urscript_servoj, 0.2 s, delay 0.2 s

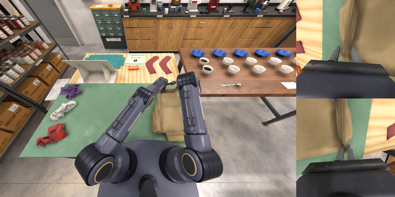R joints -8 74 -48 61 -123 -40 39, 686 -286 847, 35 10 -93, 93 9 36, 10. L joints -32 96 -22 31 0 39 -54, 681 -146 828, 39 -15 -91, -92 -8 -38, 37. Torso joints 590. Base. Head 0 55. Camera 47 -2 1592, 57 0 -82, 0 -100 0
servoj([-0.1379, 1.2964, -0.8392, 1.0634, -2.1523, -0.6953, 0.6837]) # right
rq_move(232) # right
servoj([-0.5545, 1.6698, -0.3841, 0.5445, -0.0004, 0.6870, -0.9500]) # left
rq_move(169) # left
set_torso([0.590])
set_base([0.000, 0.000, 0.0000])
set_head([-0.0005, 0.9600])

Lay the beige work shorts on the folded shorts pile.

servoj([-0.1380, 1.2957, -0.8389, 1.0644, -2.1521, -0.6946, 0.6823]) # right
rq_move(243) # right
servoj([-0.6084, 1.5040, -0.3762, 0.7313, -0.0077, 0.7059, -0.9596]) # left
rq_move(100) # left
set_base([0.000, 0.000, 0.0003])
